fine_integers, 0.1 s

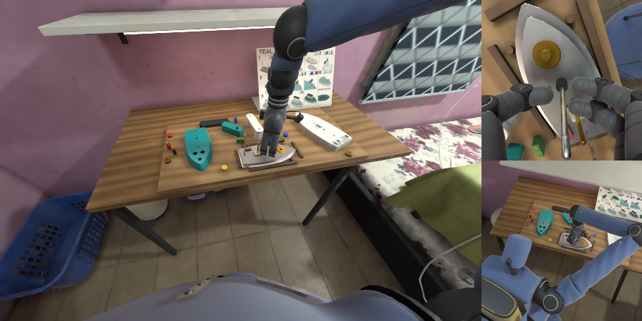R 583 -89 53, -3 0 -100, -97 24 3, 19, tips 0 -22 159, 15 20 160, -15 19 160. Base. Head 3 48. Camera 135 0 479, 67 3 -75, 5 -100 0
58339,-8853,5253,19208,-24630,-316,1894,0,-2162,15899,1517,2019,16014,-1517,1947,16000,0,0,0,455,8366

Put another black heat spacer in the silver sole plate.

58332,-8866,9629,19216,-24639,-306,1892,0,-2152,15900,1517,2032,16006,-1517,1898,15981,4,-12,1,455,8356
